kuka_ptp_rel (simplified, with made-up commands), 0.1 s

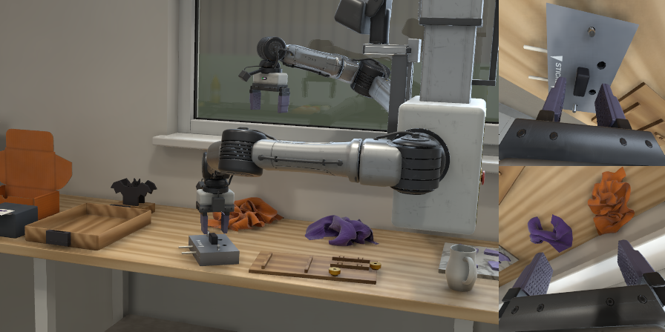R joints 124 52 -105 89 -70 102 -32, 528 -347 389, 1 0 -100, 93 -36 1, 94. L joints 90 1 -107 66 -83 74 8, 583 -57 79, 1 0 -100, -83 -56 -1, 44. Torso joints 425. Base. Camera -89 1671 577, 31 -93 -17, -95 -32 3

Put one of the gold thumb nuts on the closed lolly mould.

R: PTP_REL {A1 0.00, A2 0.06, A3 -0.01, A4 0.12, A5 0.02, A6 0.00, A7 0.07}
L: PTP_REL {A1 1.49, A2 2.78, A3 -0.80, A4 8.09, A5 -3.97, A6 -3.80, A7 8.78}
